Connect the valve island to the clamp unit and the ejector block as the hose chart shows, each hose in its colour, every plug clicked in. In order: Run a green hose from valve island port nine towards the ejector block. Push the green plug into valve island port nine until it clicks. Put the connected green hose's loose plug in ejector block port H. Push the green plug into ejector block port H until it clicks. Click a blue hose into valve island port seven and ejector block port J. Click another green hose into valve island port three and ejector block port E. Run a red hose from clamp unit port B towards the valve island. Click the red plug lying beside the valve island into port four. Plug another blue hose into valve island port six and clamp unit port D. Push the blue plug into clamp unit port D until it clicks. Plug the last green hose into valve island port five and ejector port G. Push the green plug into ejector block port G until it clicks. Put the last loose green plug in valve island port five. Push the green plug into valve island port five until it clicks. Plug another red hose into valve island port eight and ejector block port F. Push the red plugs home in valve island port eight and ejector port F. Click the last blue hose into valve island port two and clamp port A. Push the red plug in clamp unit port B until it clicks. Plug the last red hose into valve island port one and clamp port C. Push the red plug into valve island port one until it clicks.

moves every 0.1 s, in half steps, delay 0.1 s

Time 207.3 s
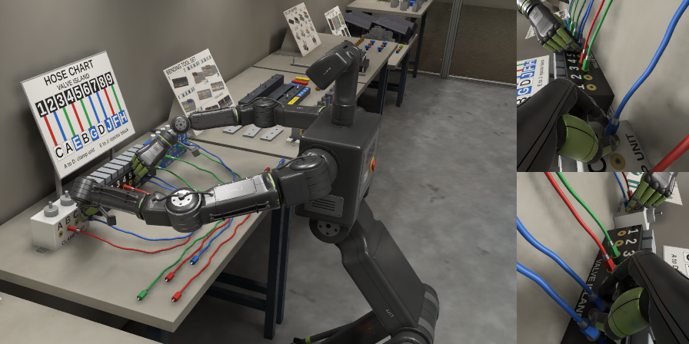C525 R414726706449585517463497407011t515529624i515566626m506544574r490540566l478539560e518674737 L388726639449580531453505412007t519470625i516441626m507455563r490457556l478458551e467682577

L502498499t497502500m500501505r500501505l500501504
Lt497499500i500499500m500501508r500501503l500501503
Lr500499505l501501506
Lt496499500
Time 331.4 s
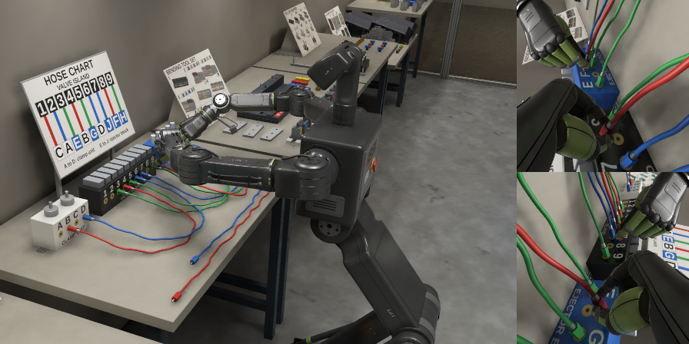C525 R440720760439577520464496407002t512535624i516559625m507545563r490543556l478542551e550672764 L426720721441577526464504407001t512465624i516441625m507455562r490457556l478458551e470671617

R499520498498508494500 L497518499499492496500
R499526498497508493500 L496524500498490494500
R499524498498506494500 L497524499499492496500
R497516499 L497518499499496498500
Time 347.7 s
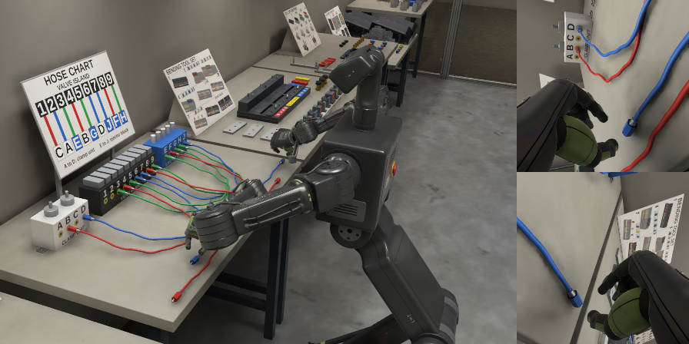C525 R536727775518574565407492535013t515527624i515567625m506543574r490540566l479539560e617666764 L470727603467574442590508458014t515474624i515433625m507457574r490460566l478461560e487677549

R500522496t500501500 L501522497500498500500i500501500
R499532496t500506499i500495499m500500499l500500499 L500532500t501494499i501505499m500500499r500500499l500500499
R497536497t500501500i499500500m499500500l501500500 L500534500500498500500t500499500i500501500m500500501r500499500l501500500
R499532496t501506499i501494499m500500499r500500499l500500499 L500530500r500499500
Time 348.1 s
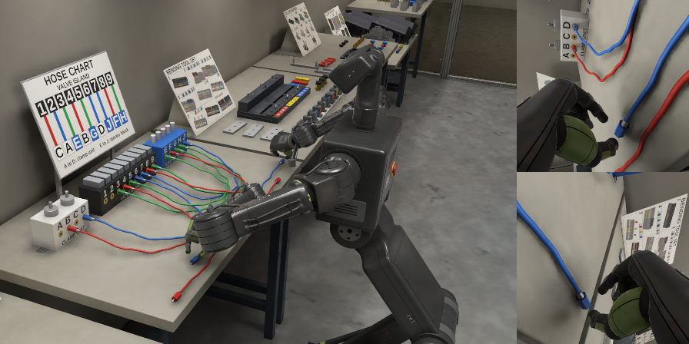C525 R536732774518574565407492535010t515529624i515565625m506543574r490540566l479539559e613667765 L470732604467574441591508459009t516471624i516436625m507457573r490460566l478461559e487681550

R501522497t500498501i500501501m500500501r500500501l501500500 L501522497m500500501r500500501
R501508497
Rt502496501r500500501
Rt503495501 L499504498
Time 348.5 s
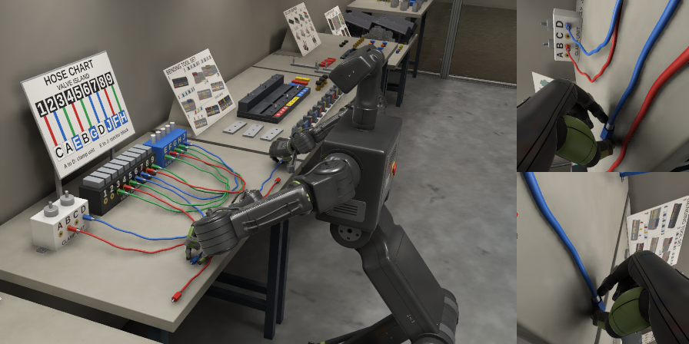C525 R535736774518574565407492535008t513531624i516565626m506543575r490540566l479539559e612668765 L470735604468574441591508460009t512470623i516435625m507457575r490460566l479461560e488682551

Rt503502501i500494500 Lt503498501i500505500
Lt503497501
Rt502503501i500493500 Li500505500
Rt503505500i501493499 Lt504495500i501506500
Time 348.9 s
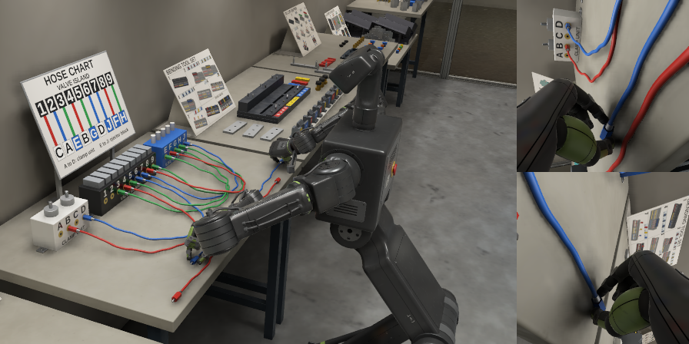C525 R535736774518574565407492535004t512533624i515560626m506543575r490540566l479539559e612668765 L470735604468574441591508460006t511469624i515438626m507457575r490460567l479461560e487682551

Rt503502500i501497499 L499504496t504494500i501506500
Rt503507498i501492497m500500499r500500499l500500499 Li501506500
Rt504514495i502486495m500500497r500500497l500500498 Lt503498500i500504499
Rt505519493i503482493l500500497 Lt504492498i502510497m500500498r500500498l500500499
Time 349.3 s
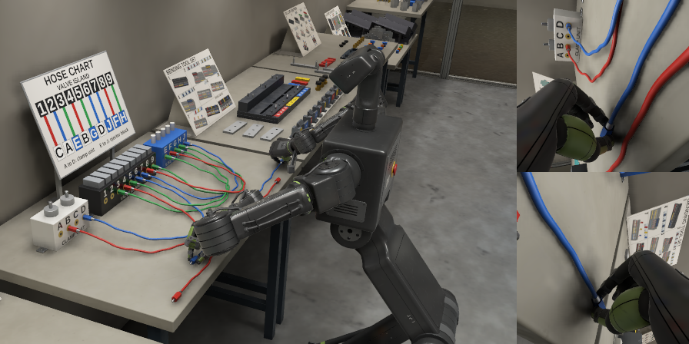C525 R535736774518574565407492535002t512533624i516558625m506543574r490540566l479539559e612668765 L470735604467574441591508460002t512467625i516441627m507457575r490460567l479461560e488682551

Rm500500497r500500497 Lt505486495i503516494m500500497r500500497l500500497
Rm500500497r500500497l500500497 Lt505482493i504519492m500500497
Rt505517494m500500497r500500497 Lt504483494m500500497r500500497
Rm500500497r500500497l501501498 Lt503482494i503520492m500500497r500500497l501500498
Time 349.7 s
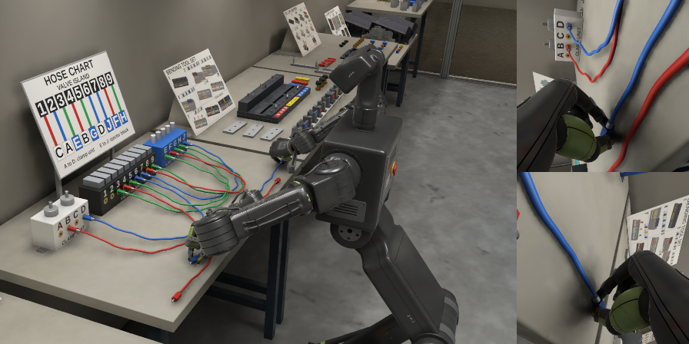C525 R535736774518574565407492535001t512535624i516557625m506544570r490540562l479539556e612668765 L470735604467574441591509460001t513465624i517442626m507457572r490460564l479461557e488682551

Rm500500497r500500497l501501498 Lm500500497l501499498
Lm500500497r500500497l501499498
Rm500500497r500501497l500500498 Lt504483494m500500497r500500497l500500498
R502500499t505520493i503481492m500500497 L501502497t505481493i504522491m500500497l500500498
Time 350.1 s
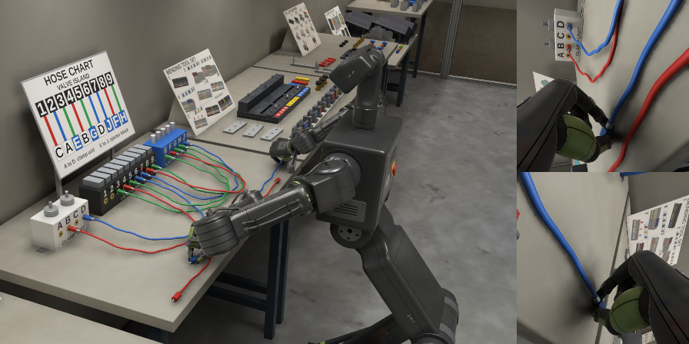C525 R535736774518574565407492535001t512534624i516557625m506544567r490540559l479540553e612668765 L470735604467574441591509460001t512465624i516442626m507456568r490460560l479460555e488682551

R498488501t506521492i504480491m500500497l499501498 L499494498t505479492i505523490m500500497r500499497l500500498
R494470500t506522492m500500497r499501499 L497482497i504524490m500500497l500499498
R486448490500498500500t505519493i503483493m500501498r499501499 L492466497t504481494i504520492
R478434476502494499500t503512497i496489496l500501499 L490452495500502500500t503488496i502514495m500499498r499499498l500499499e498468488
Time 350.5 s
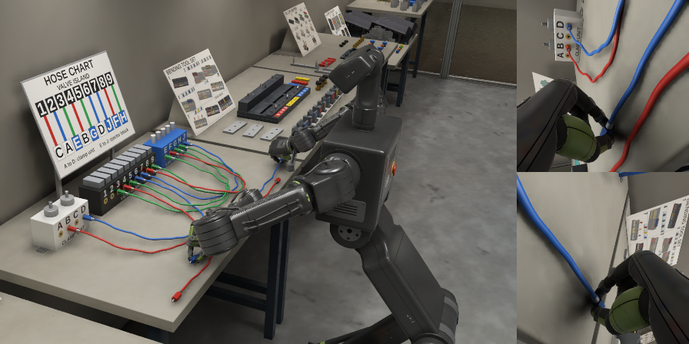C525 R534732774518574565407492535000t513536624i523556625m507544563r490541557l478541551e613667765 L469733604468574441591508459001t513465624i517442626m507456564r490459557l479459552e488681550

R467434453502488499500t505509498i495491497m500501499r500501499 L485442489498508501500t503490497i500512496l500499499
R459440432504482499500r500502499 L478438481499514503500r499499499
R457446420504478499500t505510497i501490497 L473438469499520503500i502511496r500498499
R457450416504476499500r500501500e436490507 L471438462497526503500t504487497i502513496
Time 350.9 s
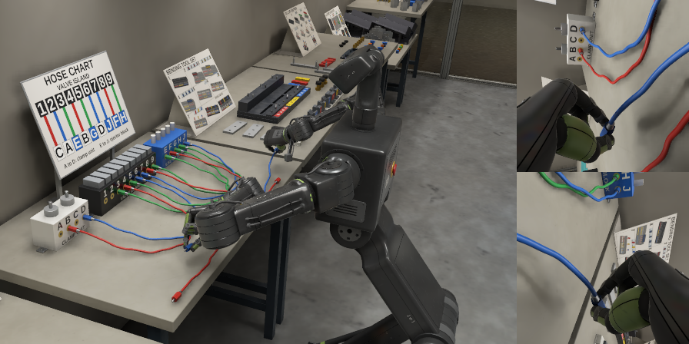C525 R527719764511573567403492525002t515534624i516558626m507545562r490543556l478542550e605667767 L465721601463573443588508453002t513466624i516442626m507455563r490458556l478458551e491672541

R457448414504476500500 L471438458497528503500r500499500
R457448416504476500500 L471440458497528503500t504485496i502514495
R457450416504476499500t501510497 L468440456497528503500t503483494i502517493
R456450418504478499500 L469440458496528501500t503481493i503519492
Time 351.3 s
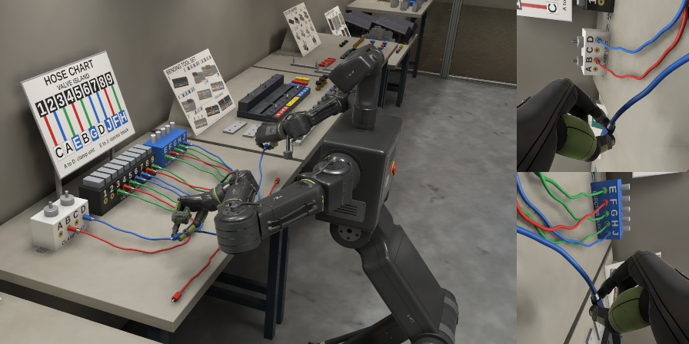C525 R516709746499571571401492507002t516534624i516558626m507545562r490543556l478542550e589664767 L458709593450571450576508436001t513466625i517443626m507455563r490457556l478458551e506665524

R456450418502478499500e415472485 L469440458496528501500t503478492i503520491
R456450418502476499500 L469440458497528503500t504476491i504522490
R457450420504476500500 L469440458497528503500t505477491
R457450420504476500500 L469440458497528503500
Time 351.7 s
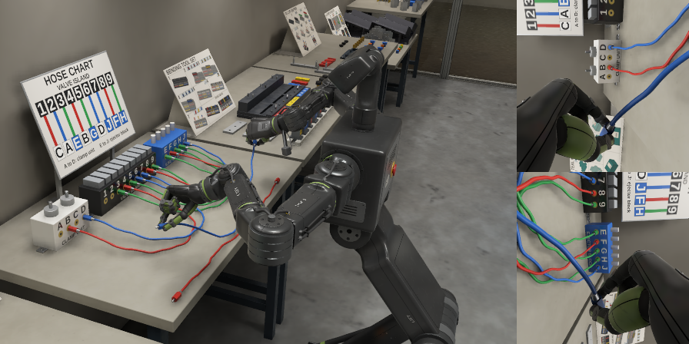C525 R506698728487569571401493489002t515534624i516558626m507545562r490543556l478542550e571658763 L450696585440569459561507421001t512465624i516443626m507455563r490457556l478458551e523663513

R457450420504476499500t500510497 L469446465497528503500
R456450418502476499500e427464459 L467452470497528503500
R457452420502476499500e434464457 L464464479496528501500
R454456423502476499500e443464457 L463476486497528499500
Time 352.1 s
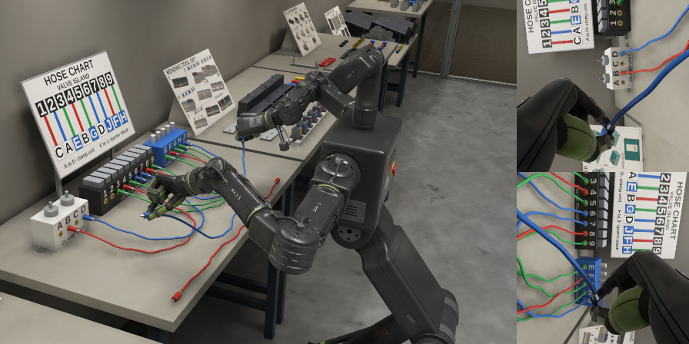C525 R496688710475567570404494472002t514534624i516558626m507545562r490543556l478542550e555651755 L443685578432567471544506410001t512465624i517443626m507455563r490457556l478458551e530663510

R447466424502474499500 L462488495497528499500
R440476427502472499500 L461496504498528501500
R431496432499470498500t501511497i502488496 L459510516499528498500
R426514440497468497500t501513496i503486495 L458522525499528496500t505481493i503519492
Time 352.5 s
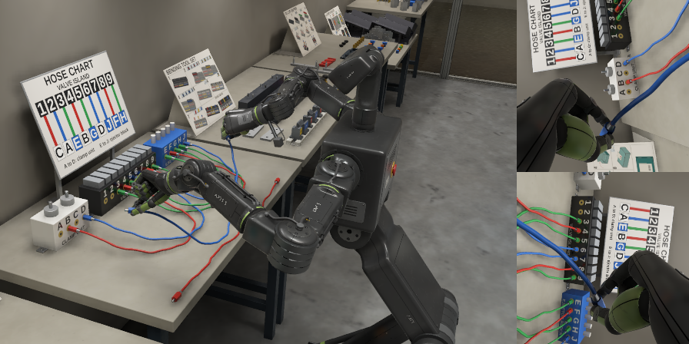C525 R483681693463567565412496454002t514534624i516558626m507545562r490543556l478542550e544648746 L434684578428568485524504403001t512465624i517443626m507455563r490457556l478458551e526663512

R424530452497468497500t501515495i503484494 L456534532499528496500t504487496i501513495
R422542459497468497500t502517494i503482493 L455542539499528496500t504489497i500511496
R422548463497468497500t503519493i503480492e476534481 L455546540498526494500
R421552466494470496500t503521492i503478490e478530483 L455546540498526494500
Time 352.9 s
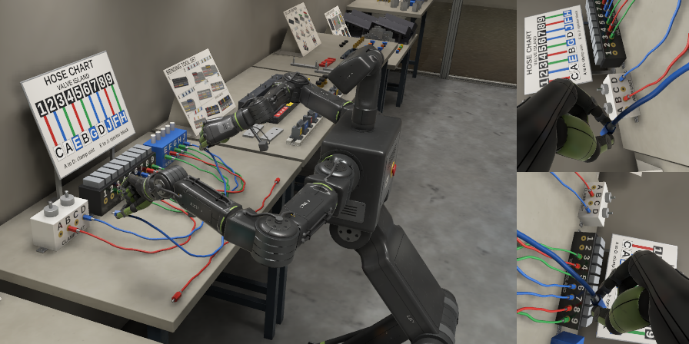C525 R465689682452569553424498435001t513535624i517558626m507545562r490543556l478542550e538654741 L423693585429570499504503400001t513466624i517442626m507455563r490457556l478458551e515662518

R421552468494470496500t504521492 L455544540500528496500
R421554466496468495500e487524488 L455548540500528496500e438508549
R423552465497468497500t508520493e469530465 L454546541498528494500e436510556
R421552466495470498500 L454544541498528494500e437518565
